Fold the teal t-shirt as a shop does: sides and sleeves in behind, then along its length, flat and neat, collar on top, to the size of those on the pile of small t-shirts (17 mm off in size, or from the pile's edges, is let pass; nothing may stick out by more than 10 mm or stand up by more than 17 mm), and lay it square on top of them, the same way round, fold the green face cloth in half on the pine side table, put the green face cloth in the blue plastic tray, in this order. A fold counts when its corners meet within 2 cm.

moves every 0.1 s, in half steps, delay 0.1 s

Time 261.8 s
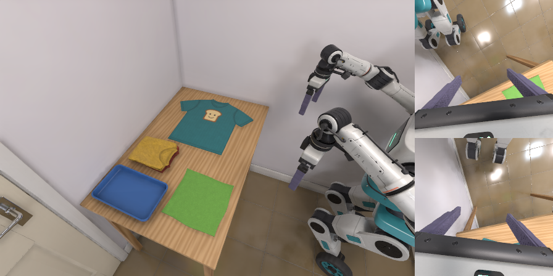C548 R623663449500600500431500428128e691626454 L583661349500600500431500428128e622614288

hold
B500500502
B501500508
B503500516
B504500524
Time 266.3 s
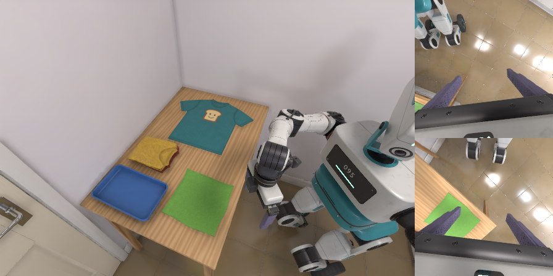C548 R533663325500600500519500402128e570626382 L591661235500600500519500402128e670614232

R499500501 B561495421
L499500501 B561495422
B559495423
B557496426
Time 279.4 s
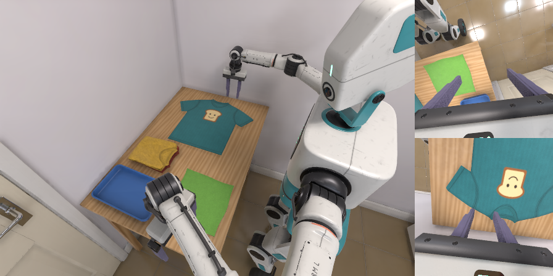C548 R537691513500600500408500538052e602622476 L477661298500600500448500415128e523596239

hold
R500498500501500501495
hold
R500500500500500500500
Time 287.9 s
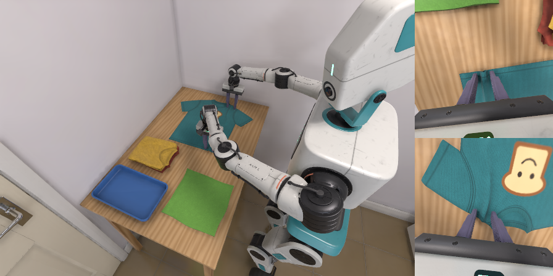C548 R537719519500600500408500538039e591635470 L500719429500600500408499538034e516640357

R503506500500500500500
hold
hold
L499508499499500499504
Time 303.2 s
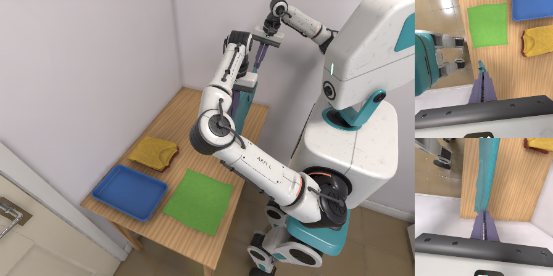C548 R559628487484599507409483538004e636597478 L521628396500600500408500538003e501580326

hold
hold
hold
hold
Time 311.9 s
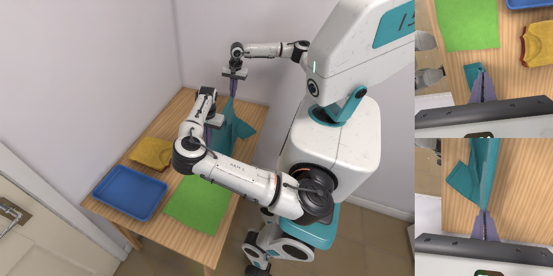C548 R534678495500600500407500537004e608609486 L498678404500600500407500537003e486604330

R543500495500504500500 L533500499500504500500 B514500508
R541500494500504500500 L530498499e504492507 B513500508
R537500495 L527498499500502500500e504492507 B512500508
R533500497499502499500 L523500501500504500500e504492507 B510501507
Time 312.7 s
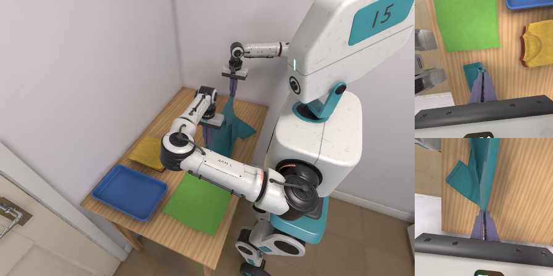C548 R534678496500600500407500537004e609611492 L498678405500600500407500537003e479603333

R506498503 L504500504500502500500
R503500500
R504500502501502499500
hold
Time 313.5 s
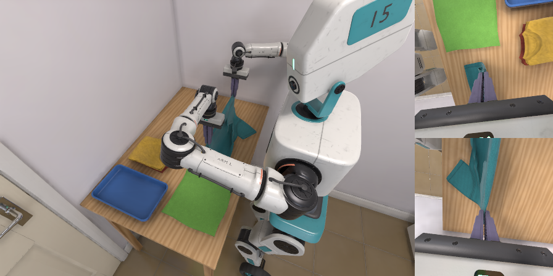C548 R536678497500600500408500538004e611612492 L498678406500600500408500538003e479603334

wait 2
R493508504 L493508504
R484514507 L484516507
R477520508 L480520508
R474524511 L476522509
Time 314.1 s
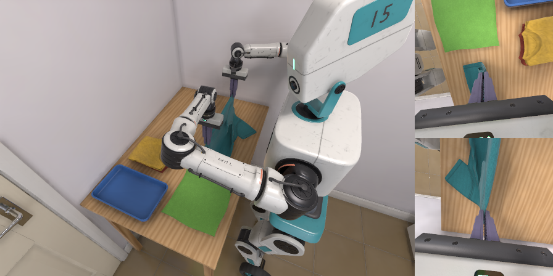C548 R534680497500600500408500538004e609612492 L497680407500600500408500538003e479604334

R473526512 L473524509
R471526513 L471528511
R469528513 L470530512
R467530512 L469528513
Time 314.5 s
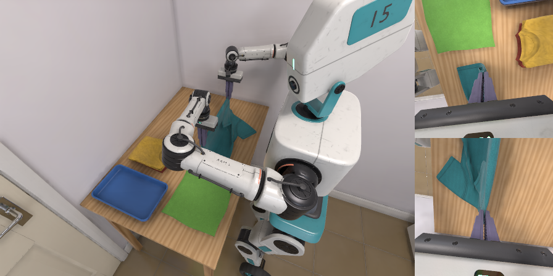C548 R528685500500600500408500538004e603613492 L491686409500600500408500538003e479608336

R467530512 L470528512
R469528513 L470530512
R470528515 L473530512
R473526512 L474526511
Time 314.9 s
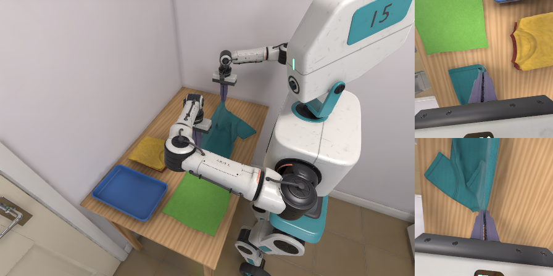C548 R522691502500600500408500538004e594614492 L485691411500600500408500538003e479612338

R473524509500500497500 L476524509499500499500
R476524509499500496500 L476524509499500496500
R477526511499500496500 L476526509499500496500
R477526511499500496500 L476524509499500496500
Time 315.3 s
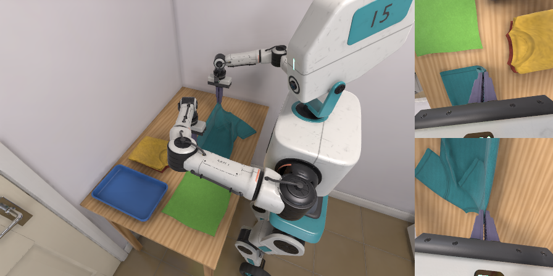C548 R515698505502600499408502538004e586617491 L479698414502600499408502538003e480617341

R476524509499500493500 L479524509497500494500
R476524509499500493500 L479524509497500494500
R479524509499500496500 L480524508499500496500
R481522509499500496500 L480522508499500496500
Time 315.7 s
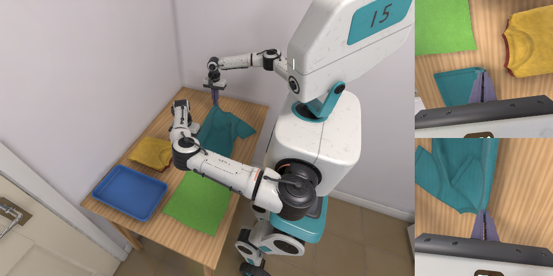C548 R510703507507600497408507538004e575620487 L474703416506600497408507538003e483622345

R483520508497500494500 L483522508497500494500
R484520507499500493500 L484520507497500494500
R486520505 L487520504
R487518504 L489518503
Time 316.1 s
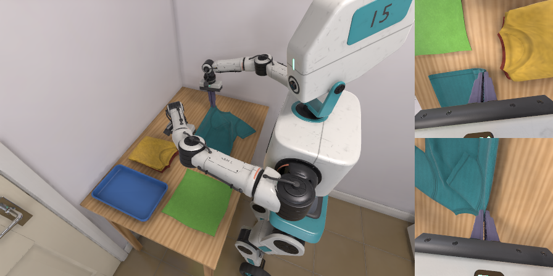C548 R507707509510599495408511538004e566624482 L471708417510599495408511538003e487627351

R490518504 L490518504
R489518505 L490518504
R490518504 L490518504
R493516504 L491516503
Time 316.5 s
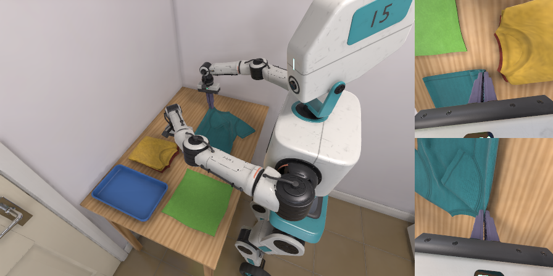C548 R504712510511599496408512538004e560627478 L468712418511599495408512538003e490630354

R493512504 L494514503
R494510503 L496510504
hold
R500502500 L500502500
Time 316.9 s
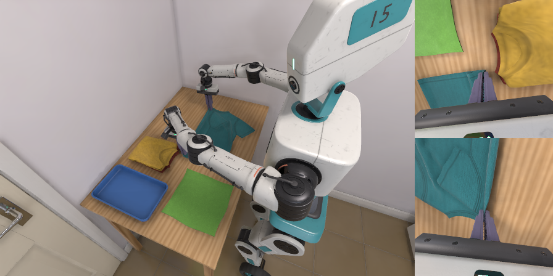C548 R502715510511599496408512538004e556630475 L466715419511599495408512538003e493632357

hold
hold
hold
R500500500500500500524 L500500500500500500525
R500498500
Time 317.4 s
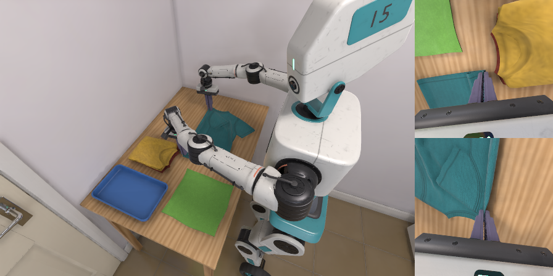C548 R502715510511599496408512538004e556630475 L466716419511599495408512538003e493632357

L500498500
hold
hold
hold
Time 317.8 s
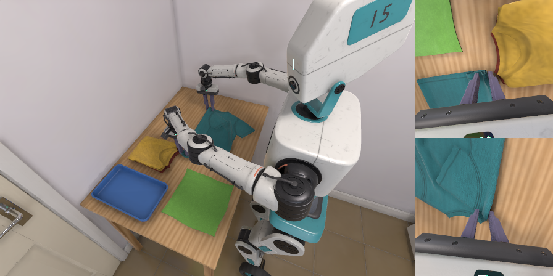C548 R502715511511599496408512538028e557630475 L466715419511599495408512538028e493632357

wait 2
R500498500
L500498500
R499498501
R500498500 L501498499
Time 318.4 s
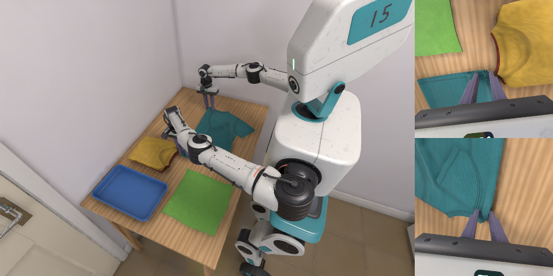C548 R502715511511599496408512538028e557630475 L466715419511599495408512538028e493632357

R500498500500500500505 L501496499500500500504
R501490501501500504500 L500490500503500503500
R501482499501500507504 L503482500503500506503e477476475
R506476497501500507500 L506474497501500507500
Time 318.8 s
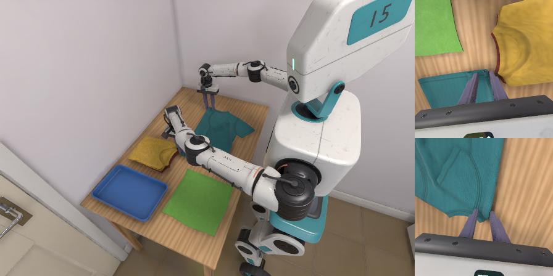C548 R502713511510599497408510538033e558629477 L467714419509600496408510538032e491631355

R504472496503500509500 L506472497503500506500
R506468494504500507500 L506470497504500507500
R506466494503500506503 L507468496504500507504
R509468495501500507500 L510468496503500506500
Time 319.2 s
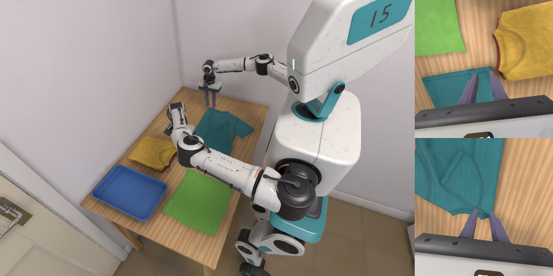C548 R503707510504600499408504538032e568623484 L468707419503600499408503538031e485625349

R511470495501500507505e535474519 L510468496503500506506
R516472490501500504500 L517470495
R520472481 L526472492500500500507
R528472471 L536472491
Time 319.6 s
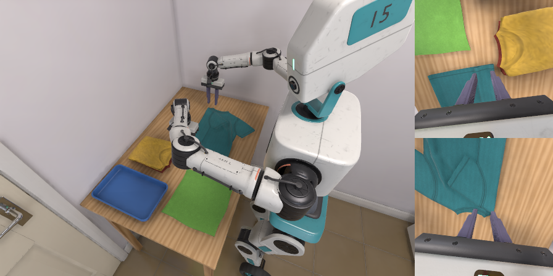C548 R506700508500600501408499538037e576618487 L471700417500600500408499538040e482619345

R535470464499500499505 L546470490e495470489
R543470456 L553470488
R548470449 L557470487500500500504
R549470445 L563470487
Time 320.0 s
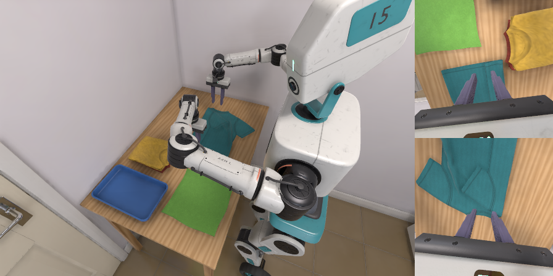C548 R514694499500600501408500538042e586615491 L481694415499600500408499538044e481614341

R549472442499500499504 L563472487
R549472442 L564474489
R549474442e544488502 L564474489499500499504
R548476446 L558476489
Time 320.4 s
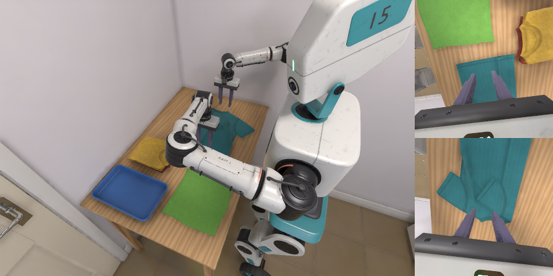C548 R525687486500600501408499538046e598613492 L495688412499600501408499538048e480609339

R542478451499500499504 L554478490
R535482458 L545480493e506480506
R529486467 L537484492
R516490482 L521492496
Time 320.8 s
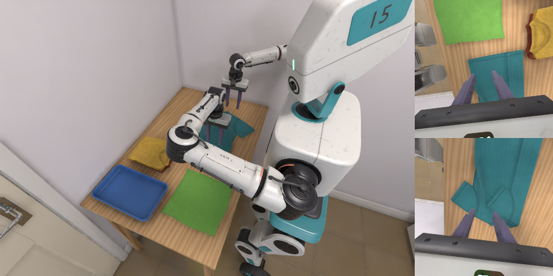C548 R534683476500600501408499538050e606611492 L506683410499600500408499538048e481605340

L507498499499500499505
R500500500
hold
L500500500500500500497
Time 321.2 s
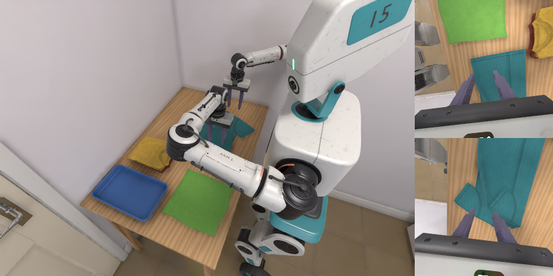C548 R535682475500600501408500538050e608611492 L508682410500600500408500538053e482604341

hold
hold
R511512495500500500490 L504512496500500500480
R524526488 L506526492
R534534487 L509534489
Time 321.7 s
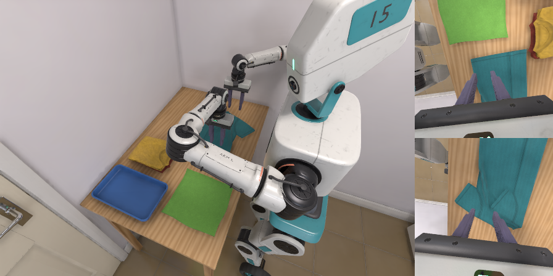C548 R537684474500600500408500538050e609612492 L509684409500600500408500538033e481604341

R541540485 L512538486
R546544481 L512544483
R547546480 L512548483
R546548481 L513548482
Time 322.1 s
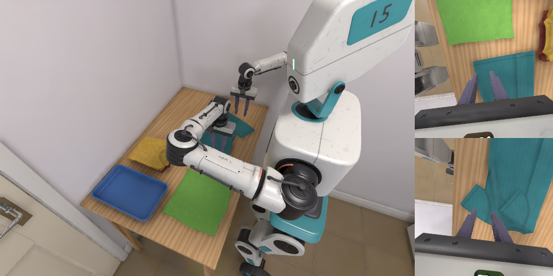C548 R546693470500600501408500538040e616615492 L511693406500600500408500538033e480609340

R546550481 L512548483e497514497
R541548483 L512548486e500518503
R536544485 L510546488e500522503
R529540489 L507542490
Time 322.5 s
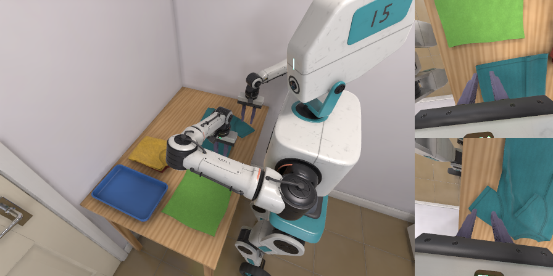C548 R554702467500600501408500538040e623618490 L513702403500600500408500538033e480613340

R520536492 L506536494
R510532496 L503532497
R504530499 L501528499
R504528499 L501526499
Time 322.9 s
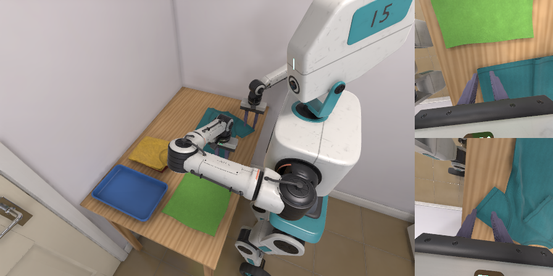C548 R559710465500600501408500538040e626619489 L515711402500600500408500538033e480618340

R503526500 L503526500
R501524499 L500524500
R500522500 L500522500
R501518499 L501520499
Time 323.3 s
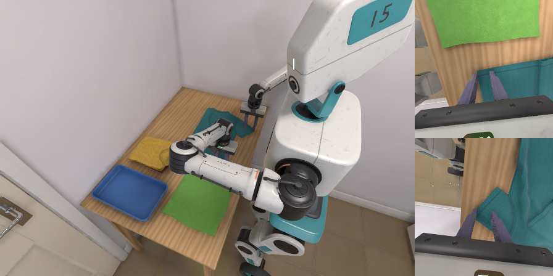C548 R559716465500600501408500538040e624621490 L515716401500600500408500538033e480621341

R501514499 L500516500
R501508501 L500508500
hold
hold
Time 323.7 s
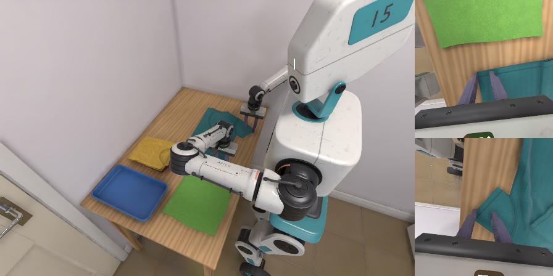C548 R560719465500600501408500538040e623621490 L515719401499600500408499538033e481623341

R500506500500500500494 L500506500500500500495
R499506501500500500490 L499506501500500500490
R497506503 L497506503499500499490
R496506504500500500490 L497506500500500497497
R496506504500500500493 L497506500
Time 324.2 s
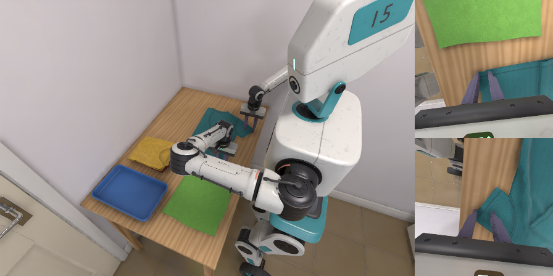C548 R559719465500600501408500538030e623621490 L515719402499600500408499538023e481623342

R494506503500500500490 L496508501500500500492
R494506503
R494506503500500500490 L497506500499500499496
R497506503500500500490 L497506500
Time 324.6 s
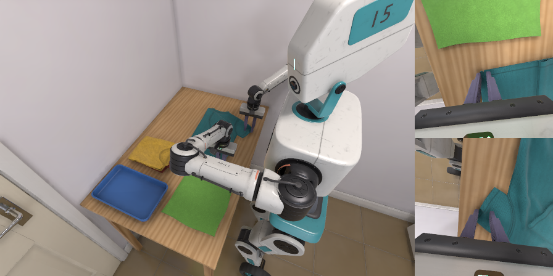C548 R558719465500600500408500538022e622621490 L514719402499600501408499538015e481623341

R496506504500500500490 L497508500499500499497
L496508501
R496506504500500500496 L496508501500500500497
hold
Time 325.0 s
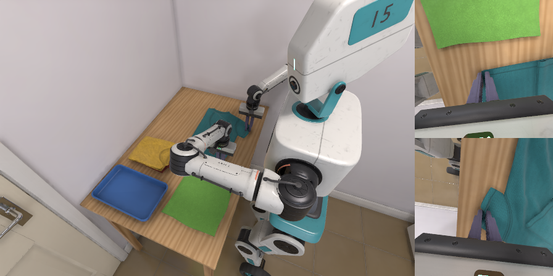C548 R558719465500600500408500538011e621621491 L514719402500600500408500538008e481623341

R496506504 L494508500
R494506503
R493506504 L494508500
R496506504
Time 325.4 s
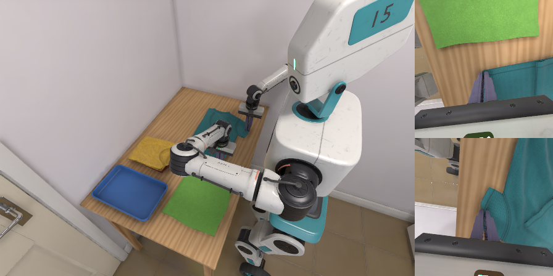C548 R557719466501600500408500538005e621621491 L513719402499600500408499538004e481623341

hold
hold
R496498504 L496504498
R493492504 L494500497
R491484505 L496494496
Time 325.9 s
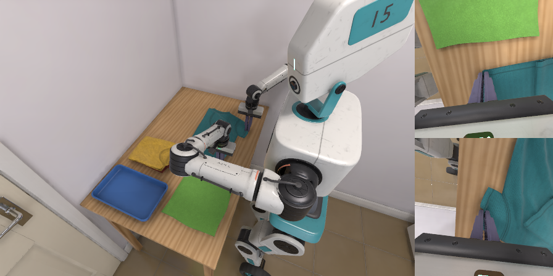C548 R557719466500600500408500538005e620621491 L513719402499600500408499538004e481623341

R491476503 L497490494
R491474503 L496486496
R491474505 L496486496
R489474505 L497488494
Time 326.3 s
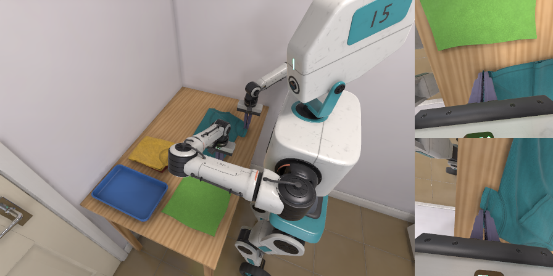C548 R555715467500600500407500538005e621620491 L512717402499600500408499538004e480622339

R487476507 L499490496499500499500e499486499
R484478507499500499500 L499490499497500497500e499488499
R483478508499500496500e479488504 L497490500497500494500e499496501
R480476508497500494500 L496492498497500491500e497500494
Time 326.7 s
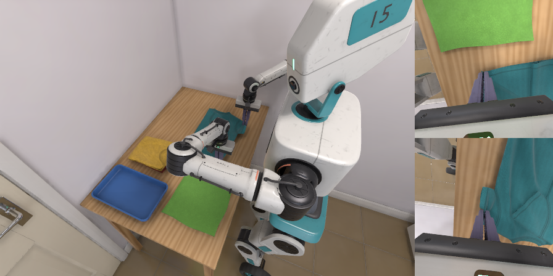C548 R552709468501600500408501538005e620619491 L512714401500600500408500538004e479620339

R476474509497500494500 L493492498497500491500e496504490
R474476511497500494500 L490492501497500494500
R471476513499500493500 L490492501497500494500
R470476512 L490492504496500493500
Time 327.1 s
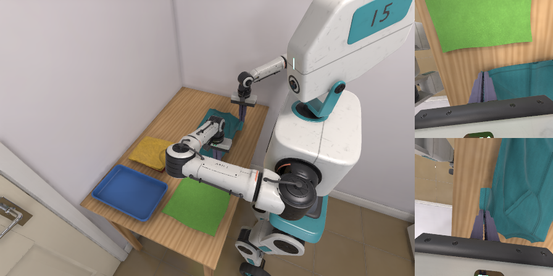C548 R547703470505600498408505538005e613616492 L510712401506600498408506538004e479620337

R469478513499500496500 L487492504496500493500
R467482515497500494500 L489494503497500494500
R467484515497500494500 L489496503499500493500
R469488513499500496500 L487498504497500491500
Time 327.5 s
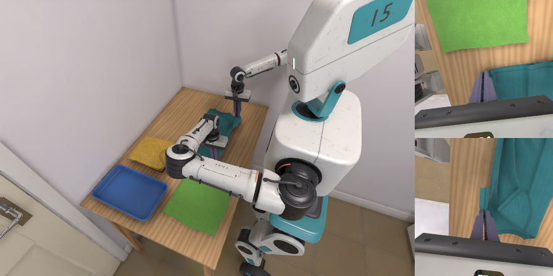C548 R540698473509599496408510538005e605615493 L508711401511599495408512538004e479620337

R469494513499500496500 L489498505496498493500
R467500515497500494500 L490500507496500493500
R467504515499500493500 L489502505496500490500
R466508513500500494500 L490502504496500487500
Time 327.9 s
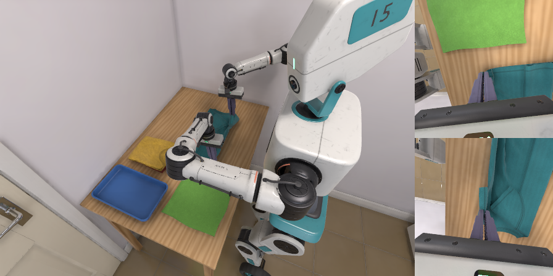C548 R533697476513599494409515538005e596614492 L505710403517598493409518538004e479622337

R464512515499500496500 L489502505496500487500
R466514516497500494500 L487504507495500489500
R466514516497500494500 L490506507493500487500
R467516515499500496500 L490506507495500489500
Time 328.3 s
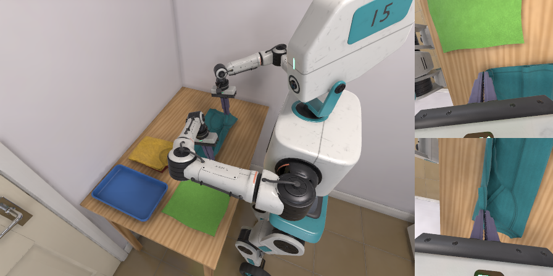C548 R526698479517598493409519538005e586615490 L503710404525596490411527537004e480626339

R469514513499500496500 L489504505495500489500
R473512512499500496500 L493502504495500489500
R477510511499500496500 L494502503496500490500
R489504505500500497500 L497502503499500493500
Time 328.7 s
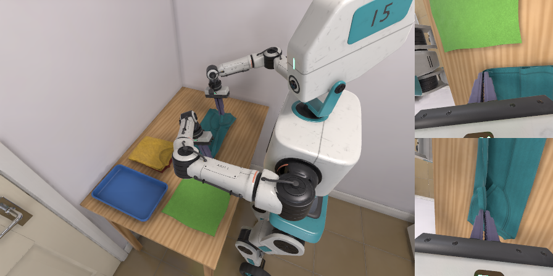C548 R519702483522597491410524537005e576618487 L501712405536592485415539535004e482630343

hold
R501500501
hold
hold
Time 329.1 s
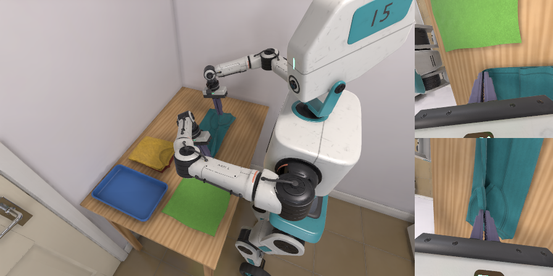C548 R517702483524597491411525537005e574618487 L500712405539591484416542535004e483631344

hold
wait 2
R497500500499500499500 L497494500
R494502503 L496488501499500499500
R493502501500500497500 L494486503
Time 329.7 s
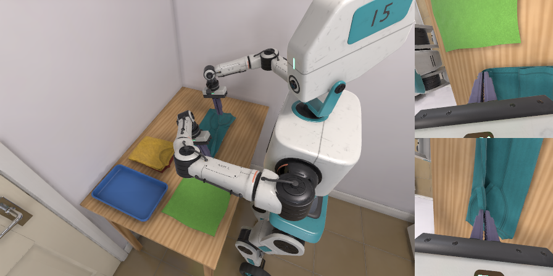C548 R517703484524597490411526537005e573618486 L500711405538591484416542535004e483630344

R493502501500500497500 L496484504
R491502503 L493482504
R493502504499500499500 L493484504
R494502503 L493486504
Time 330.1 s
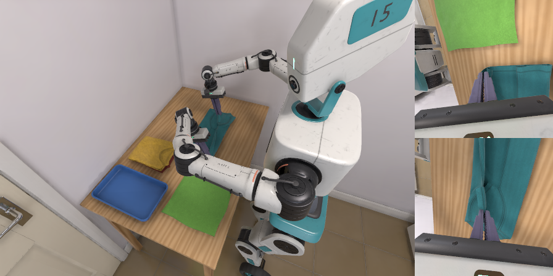C548 R515703484525596490411527537005e571619485 L498707406539591484416542535004e483629345

R494502503500500497500 L494488503
L499492501
hold
hold
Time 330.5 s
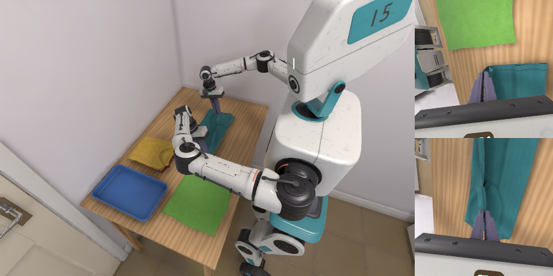C548 R514703485527596489412529537005e568620484 L498705407539591484416542535004e483628345

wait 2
L500500500501500501500
L500496500503500506500e493484493
Re500494500 L500490500503500511500
L501484499505500514500
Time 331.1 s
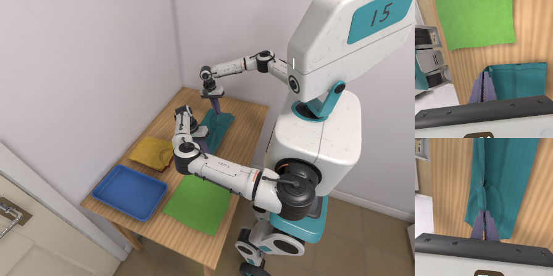C548 R514703485527596489412529537005e568620484 L498705407538591485416541535004e483626345

L503480497507500513500
L503480497507500513500
L503482497504500513500
L501484499504500513500
